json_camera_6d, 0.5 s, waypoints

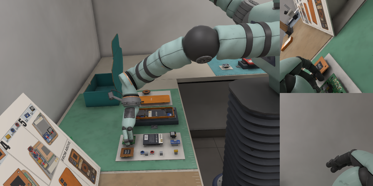R 84 -357 816, -39 82 -43, -91 -26 32, 81, tips 13 -10 103, 18 89 104, 3 90 105. L -34 160 770, 8 90 42, 5 -43 90, 29, tips 13 -11 91, 13 -69 91, 5 -37 63. Camera 480, -8 -90 -42
{"right": {"position": [0.084, -0.357, 0.816], "rotation": [-0.148, -0.516, -0.844, -0.910, -0.263, 0.321], "gripper": 0.081, "thumb": [0.013, -0.010, 0.103], "index": [0.018, 0.089, 0.104], "middle": [0.003, 0.090, 0.105]}, "left": {"position": [-0.034, 0.160, 0.770], "rotation": [-0.995, 0.050, 0.080, 0.051, -0.427, 0.903], "gripper": 0.029, "thumb": [0.013, -0.011, 0.091], "index": [0.013, -0.069, 0.091], "middle": [0.005, -0.037, 0.063]}}

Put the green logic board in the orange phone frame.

{"right": {"position": [0.084, -0.357, 0.816], "rotation": [-0.147, -0.516, -0.844, -0.910, -0.264, 0.320], "gripper": 0.081, "thumb": [0.013, -0.010, 0.103], "index": [0.018, 0.089, 0.104], "middle": [0.003, 0.090, 0.105]}, "left": {"position": [-0.035, 0.162, 0.771], "rotation": [-0.996, 0.050, 0.080, 0.052, -0.427, 0.903], "gripper": 0.022, "thumb": [0.013, -0.016, 0.091], "index": [0.013, -0.064, 0.091], "middle": [0.005, -0.037, 0.063]}}
